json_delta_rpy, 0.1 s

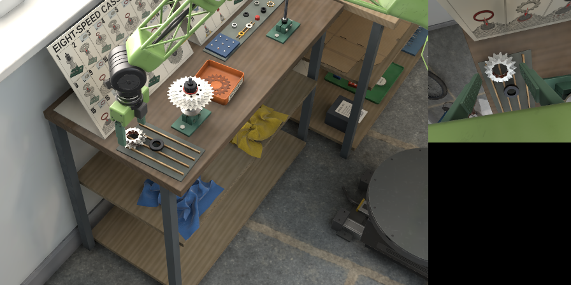R 1020 38 45, 4 -2 -100, -60 -80 0, 79. Base. Camera 931 1212 1427, -7 -63 -78, -99 10 1

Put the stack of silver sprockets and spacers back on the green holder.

{"arm": {"position": {"x": 0.0, "y": 0.0, "z": -5.0}}}
